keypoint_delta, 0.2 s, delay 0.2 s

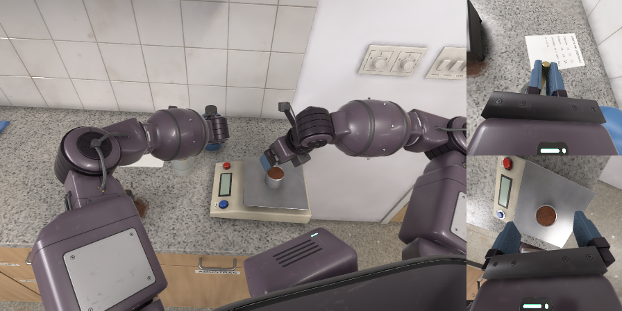R 154 536 482, -19 92 33, 88 1 48, 94. L -170 601 604, -84 48 26, 29 -1 96, 12. Camera 733, 3 74 67, 100 -5 0

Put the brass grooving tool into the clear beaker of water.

R500500500500501500500501500 L500509499499500498501500507
